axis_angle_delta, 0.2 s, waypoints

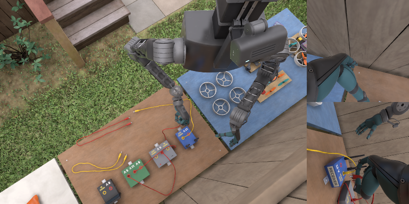R 287 -148 119, 66 -32 -68, 63 72 28, 0, tips 17 37 106, 25 57 106, 7 46 62, -11 43 55. L 396 106 174, 25 -57 -78, -44 -78 44, 96, tips 15 12 123, 21 -106 124, 4 -106 125, -13 -107 122. Base. Camera 545 -295 1530, -28 -1 -96, 2 100 -2

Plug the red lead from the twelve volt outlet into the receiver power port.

right position: 0.8 2.1 -0.2; rotation: -0.91 -0.18 0.37 14.9; thumb: 0.5 1.3 -0.8; index: -0.4 -1.1 -0.7; middle: 0.0 0.0 0.0; ring: 0.0 0.0 0.0
left position: 0.0 0.0 0.0
